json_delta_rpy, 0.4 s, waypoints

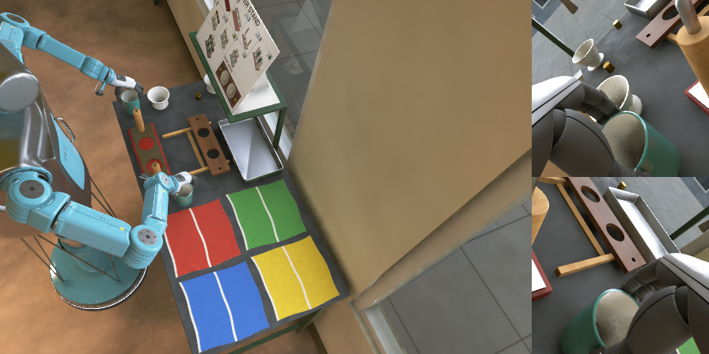R 445 -115 80, 0 0 -100, 91 42 0, 61, tips 16 9 124, 21 85 126, 4 86 126. L 368 368 99, 0 0 -100, -100 0 0, 62, tips 16 -9 125, 21 -86 126, 4 -86 126. Base. Camera 312 -867 1500, 28 42 -86, 92 -39 10

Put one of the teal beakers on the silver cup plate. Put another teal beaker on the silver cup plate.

{"right": {"position": {"x": -0.1, "y": 0.1, "z": 14.3}, "rotation": {"roll": 0.2, "pitch": -0.1, "yaw": -0.2}, "grip": 0.49, "thumb": {"thumb_x": 0.9, "thumb_y": 23.4, "thumb_z": -3.1}, "index": {"index_x": -0.7, "index_y": -15.4, "index_z": -1.0}, "middle": {"middle_x": 0.4, "middle_y": -10.3, "middle_z": -1.3}}, "left": {"position": {"x": 15.8, "y": -12.2, "z": 56.7}, "grip": 0.49, "thumb": {"thumb_x": 0.7, "thumb_y": -23.8, "thumb_z": -3.2}, "index": {"index_x": -1.0, "index_y": 15.3, "index_z": -1.0}, "middle": {"middle_x": 0.6, "middle_y": 10.4, "middle_z": -1.3}}, "base": {"forward": 0.2, "left": -0.6, "turn_left": 0.0}}
